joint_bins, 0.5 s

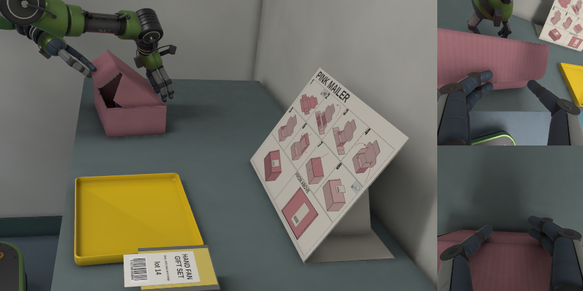R joints -16 30 53 38 -65 79, 683 3 82, 34 -1 -94, 15 -99 7, 60, tips 0 -39 146, 12 38 146, -12 38 147. L joints -23 -20 110 62 -43 57, 462 -14 159, 74 -31 -60, -22 -95 22, 58, tips 0 38 145, 12 -37 146, -12 -37 147. Torso joints 738. Base. Camera 312 -1374 584, 35 84 -43, 93 -35 9

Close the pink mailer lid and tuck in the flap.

128 127 129 128 128 129 122 128 128 128 128 128 128 128 128 128 132 134 115 181 156 139 113 128 127 128 128 129 128 128 129 127 128 128 128 128
